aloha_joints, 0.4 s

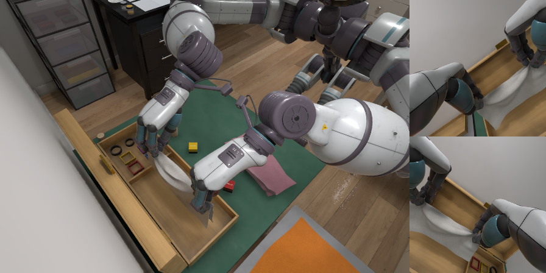R joints 139 26 -84 85 51 -70 60, 980 0 188, 30 0 -95, 95 8 30, 0, tips 22 46 154, 30 66 155, 6 62 156. L joints 131 41 -73 89 53 -67 44, 983 181 186, 30 -1 -95, -95 9 -30, 0, tips 22 -42 153, 29 -60 154, 6 -58 154. Torso joints 207. Base. Camera 1132 334 675, -43 -45 -78, -74 68 2
[2.285, 0.720, -1.274, 1.550, 0.928, -1.177, 0.767, 0.00, 0.022, -0.042, 0.153, 0.029, -0.060, 0.154, 0.006, -0.058, 0.154, 2.421, 0.452, -1.473, 1.483, 0.887, -1.228, 1.039, 0.00, 0.022, 0.046, 0.154, 0.030, 0.066, 0.155, 0.006, 0.062, 0.156, 0.207, 0.000, 0.000, 0.000]

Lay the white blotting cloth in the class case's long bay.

[2.243, 0.683, -1.280, 1.470, 0.819, -1.046, 0.783, 0.00, 0.022, -0.051, 0.151, 0.029, -0.054, 0.152, 0.007, -0.058, 0.153, 2.381, 0.428, -1.493, 1.405, 0.767, -1.104, 1.059, 0.00, 0.023, 0.059, 0.150, 0.029, 0.060, 0.153, 0.006, 0.058, 0.153, 0.207, 0.000, 0.000, 0.000]
